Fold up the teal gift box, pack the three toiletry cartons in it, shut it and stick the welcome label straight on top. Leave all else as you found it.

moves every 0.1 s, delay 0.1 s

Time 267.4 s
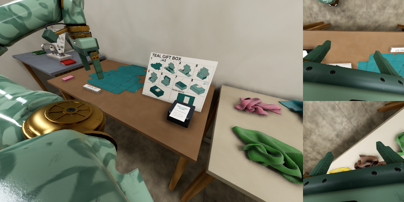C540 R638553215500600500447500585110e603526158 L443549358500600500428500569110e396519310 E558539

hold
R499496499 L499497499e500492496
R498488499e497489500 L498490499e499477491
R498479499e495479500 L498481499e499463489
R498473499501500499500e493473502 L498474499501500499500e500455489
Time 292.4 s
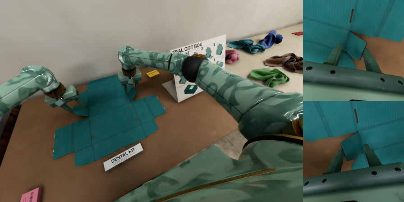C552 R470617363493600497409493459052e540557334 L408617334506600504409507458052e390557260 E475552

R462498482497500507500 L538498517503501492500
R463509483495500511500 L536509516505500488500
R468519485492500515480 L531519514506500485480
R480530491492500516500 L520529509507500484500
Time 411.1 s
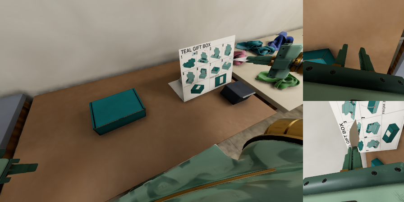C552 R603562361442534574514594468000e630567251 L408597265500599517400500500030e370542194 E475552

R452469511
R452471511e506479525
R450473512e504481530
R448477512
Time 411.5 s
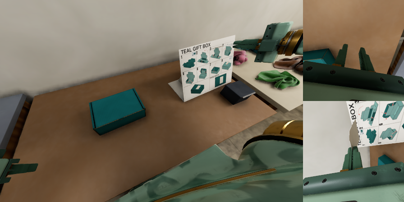C552 R583549366442534574514594468000e633558260 L409597265500599517400500500030e370542194 E475552

R447480512
R446486511
R444491511
R443498509
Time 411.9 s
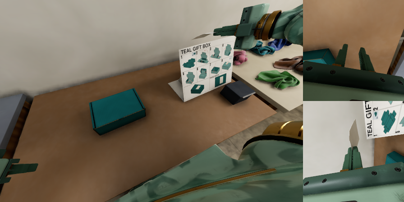C552 R560541371441534574514594468000e633548276 L408597265500599517400500500030e370542194 E475552

R444505507 L501500503500501499470
R445512504501499500500 L509501519500509499500
R446518501 L517501538500517500500
R448524498 L521502548501522500500
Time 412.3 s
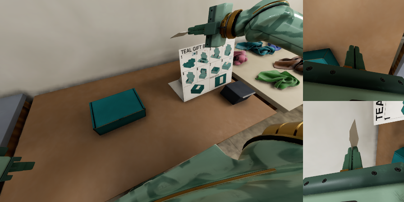C552 R536542374441534573515594469000e628539294 L410597268502599517400501504000e370542198 E475552

R451528494 L521502550501522500500
R453529488e473491536 L521502549501522500500
R455531484 L522502549501523500500
R457531483 L521503549501523500500
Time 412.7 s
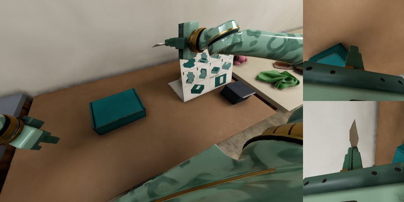C552 R515554371440534573515594468000e617535309 L419598288507599515406501535000e370546223 E475552

R458533480500500501500 L521502549501522500500
R458532476 L521502549501522500500
R459532473500499500500 L521502548502522500500
R460531472e452517526 L520503548502522499500
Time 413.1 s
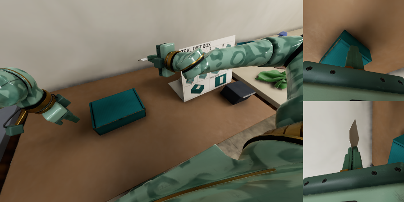C552 R497567363440533573514594469000e602537323 L427599309511599512423501563000e378550244 E475552

R461531470e450520523 L520503548501522500500
R462529468e448524518 L520502549501522500500
R462528467e447529513 L519502545502521500500
R462526465500499500500e446531507 L512501528502513500500
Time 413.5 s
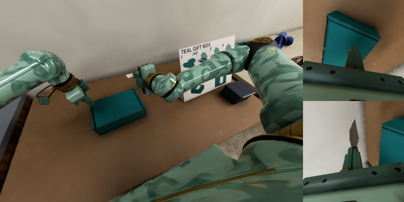C552 R480581351440534572515594469000e581546333 L436600329515599508447502585000e391553262 E475552

R462527463e447534501
R463525462e448535495 L499499501
R466522464e452532491 L499499500501500500500
R479513476
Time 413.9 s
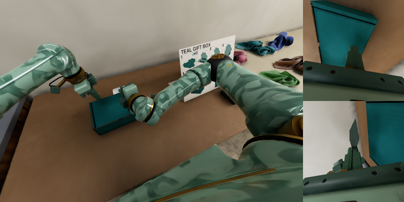C552 R464592337439534572515594469000e559560335 L439601336516598507457501590000e397554268 E475552

R492504491
hold
hold
L500500499
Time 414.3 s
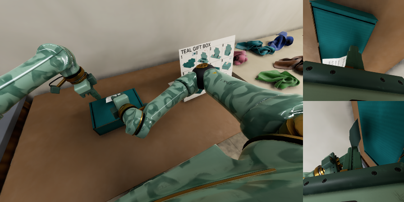C552 R458595330439534572515594468000e550566332 L439601336516598507457501590000e397554268 E475552

hold
hold
R500500499
hold
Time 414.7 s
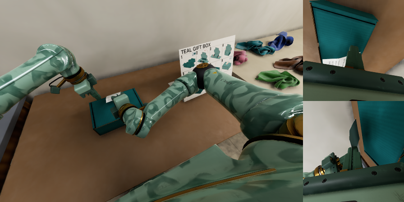C552 R459595331439534572515594468000e551565333 L439601336516598507457501590000e397554268 E475552

hold
hold
R500510495500498500500
R500521490500497500500
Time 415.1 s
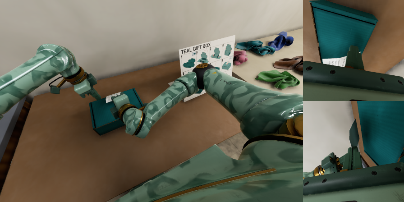C552 R458595330439534572515594469000e550566332 L439601336516598507457501590000e397554268 E475552

R502526488
R504525488e499514494 L503500501
R505524491e499511495 L518506508
R504521494 L533513515
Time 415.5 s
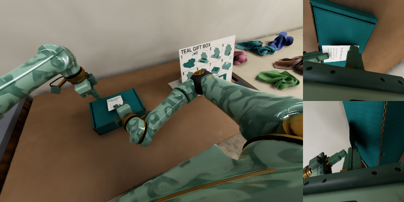C552 R459606326437534570516594469000e550571330 L440601337516598507457500590000e398554268 E475552

R502513497500499500500 L538519517
R501504499 L532521514
L520519508
L509516504
